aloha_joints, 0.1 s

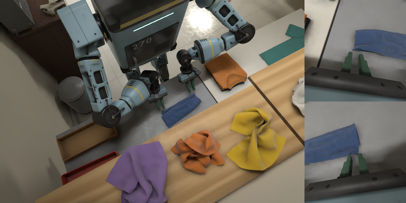R joints 69 18 -121 121 10 -95 121, 280 -65 27, 57 -1 -82, -1 -100 1, 18. L joints 57 39 -112 130 -4 -90 106, 269 146 32, 57 -1 -82, -1 -100 0, 19. Torso joints 498. Base. Camera 610 -234 1045, -35 13 -93, 47 88 -6
[0.996, 0.687, -1.949, 2.275, -0.075, -1.566, 1.857, 0.17, 1.202, 0.316, -2.114, 2.113, 0.169, -1.660, 2.108, 0.16, 0.498, 0.000, 0.000, 0.000]

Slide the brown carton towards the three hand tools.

[1.001, 0.687, -1.947, 2.280, -0.058, -1.567, 1.845, 0.53, 1.205, 0.324, -2.108, 2.119, 0.178, -1.649, 2.105, 0.36, 0.498, 0.000, 0.000, 0.000]
